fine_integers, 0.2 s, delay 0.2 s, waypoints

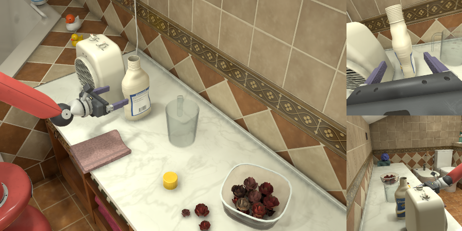R 591 -99 150, 97 14 -18, 14 -99 0, 100. Camera 99 -1112 1004, 45 61 -65, 80 -60 0
59108,-9914,14991,-23361,-1675,-19567,10000

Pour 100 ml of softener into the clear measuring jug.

61887,-9497,14779,-23361,-1671,-19559,10000
